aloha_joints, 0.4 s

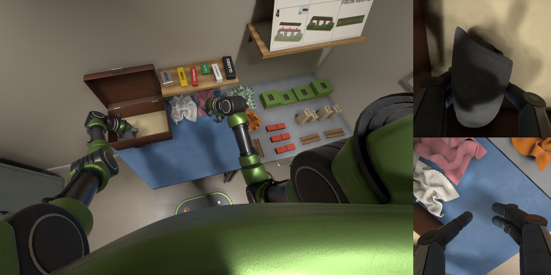R joints -3 -3 113 27 -68 135, 529 -152 192, 21 0 -98, -69 -70 -15, 29, tips 0 -24 146, 12 23 147, -12 23 146. L joints 19 33 37 40 -83 60, 615 322 26, 8 0 -100, 0 -100 0, 25, tips 0 22 145, 12 -21 147, -12 -20 147. Torso joints 756. Base. Camera 93 -14 939, 40 -10 -91, -24 -97 0
[0.324, 0.572, 0.646, 0.690, -1.444, 1.041, 0.20, 0.000, 0.022, 0.145, 0.012, -0.021, 0.147, -0.012, -0.020, 0.147, -0.055, -0.061, 1.976, 0.465, -1.185, 2.348, 0.23, 0.000, -0.024, 0.146, 0.012, 0.023, 0.147, -0.012, 0.023, 0.146, 0.756, 0.000, 0.000, 0.000]

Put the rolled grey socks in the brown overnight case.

[0.350, 0.596, 0.601, 0.690, -1.441, 1.003, 0.20, 0.000, 0.021, 0.145, 0.012, -0.020, 0.147, -0.012, -0.021, 0.147, -0.055, -0.061, 1.976, 0.465, -1.185, 2.348, 0.24, 0.000, -0.024, 0.146, 0.012, 0.023, 0.147, -0.012, 0.023, 0.147, 0.756, 0.000, 0.000, 0.000]
